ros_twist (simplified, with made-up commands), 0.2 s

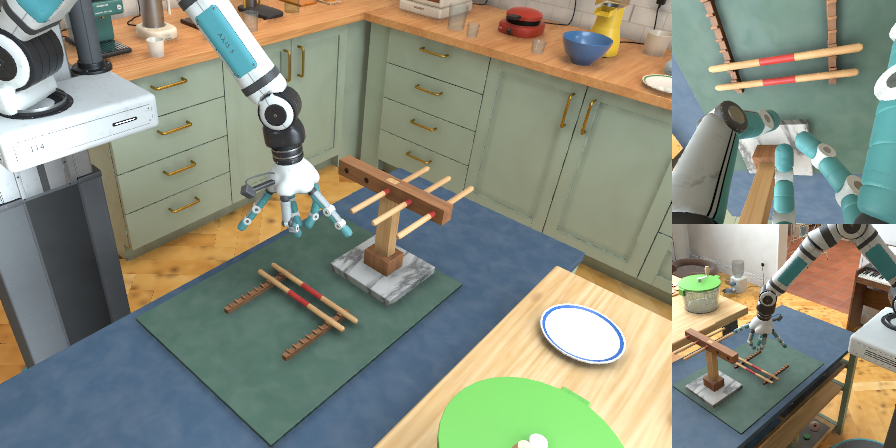R 550 281 186, 17 5 -98, -44 90 -3, 22, tips 0 -19 146, 113 -37 129, 11 15 147, -11 15 146, -113 -36 129. Base. Camera 1232 -384 857, -54 62 -57, 73 68 5

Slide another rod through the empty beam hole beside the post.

twist: {linear: {x: -0.062, y: -0.089, z: -0.234}, angular: {x: 0.03, y: 0.23, z: -0.94}}
gripper: {position: 0.022}
thumb: {thumb_x: 0.000, thumb_y: 0.000, thumb_z: 0.000}
index: {index_x: 0.000, index_y: 0.000, index_z: 0.000}
middle: {middle_x: 0.000, middle_y: 0.000, middle_z: 0.000}
ring: {ring_x: 0.000, ring_y: 0.000, ring_z: 0.000}
little: {little_x: 0.000, little_y: 0.000, little_z: 0.000}
cmd_vel: {linear: {x: 0.000, y: 0.000}, angular: {z: 0.00}}
